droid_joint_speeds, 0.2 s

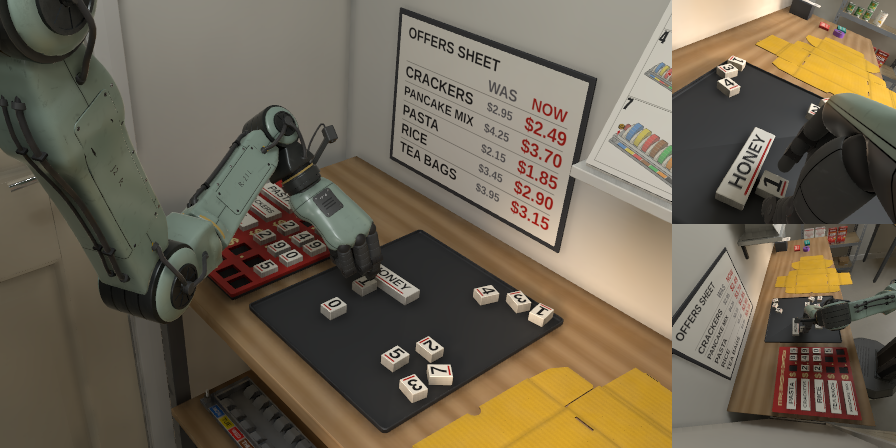R joints -47 13 91 -42 -107 112, 520 248 52, 27 7 -96, 31 -95 2, 17, tips 19 31 148, 20 82 150, 8 52 89, -13 48 80. Torso joints 738. Camera 100 -685 775, 32 78 -53, 93 -36 2

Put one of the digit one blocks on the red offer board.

[0.09, -0.03, -0.08, 0.03, 0.15, 0.02, 0.85, 0.000, 0.000, 0.000, 0.000, 0.000, 0.000, 0.000, 0.000, 0.000, 0.000, 0.000, 0.000, 0.000]
